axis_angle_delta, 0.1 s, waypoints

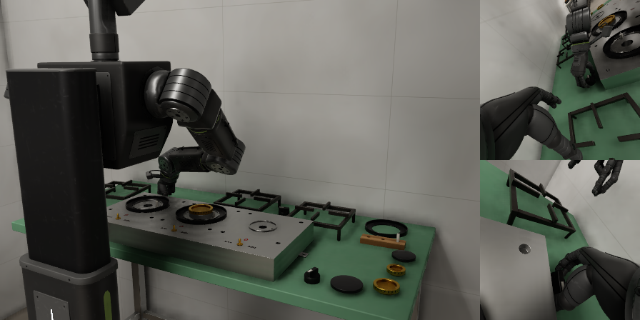R 470 184 17, 0 0 -100, 64 77 0, 41, tips 12 11 105, 20 65 106, 5 65 105, -8 34 55, -18 33 50. L 494 370 151, 0 0 -100, -50 87 0, 80, tips 13 7 104, 20 -86 105, 5 -86 105, -9 -34 55, -18 -32 50. Base. Camera -738 -784 521, 86 47 -22, 48 -88 -1

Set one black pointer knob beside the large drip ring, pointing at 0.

right position: 0.0 0.0 -0.1; gripper: 3.0; thumb: 0.0 0.5 0.0; index: 0.0 -0.7 0.0; middle: 0.0 -0.7 0.0; little: 0.0 0.0 0.0
left position: 0.0 0.0 0.0; rotation: -0.45 -0.57 0.69 0.4; gripper: 8.0; thumb: 0.0 0.0 0.0; index: 0.0 0.0 0.0; middle: 0.0 0.0 0.0; ring: 0.0 0.0 0.0; little: 0.0 0.0 0.0
base: 0.0 0.0 0.0
